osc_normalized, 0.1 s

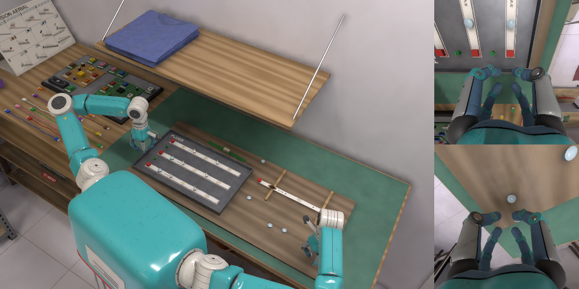R 407 -456 888, 0 1 -100, 41 -91 -1, 29, tips 0 -21 123, 21 0 123, 0 21 123, -21 0 123. L 334 334 925, 0 0 -100, -59 -81 0, 28, tips 0 21 123, 21 0 124, 0 -21 123, -21 0 123. Base. Camera -349 -623 2116, 54 45 -71, 66 -75 3

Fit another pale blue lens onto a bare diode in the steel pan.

[0.029, -0.048, -0.006, 0.000, 0.000, 0.000, 0.54, 0.000, 0.000, 0.000, 0.000, 0.000, 0.000, 0.000, 0.000, 0.000, 0.000, 0.000, 0.000, 0.003, 0.007, 0.026, 0.000, 0.000, 0.000, 0.54, 0.000, 0.000, 0.000, 0.000, 0.000, 0.000, 0.000, 0.000, 0.000, 0.000, 0.000, 0.000, 0.000, 0.000, 0.000]
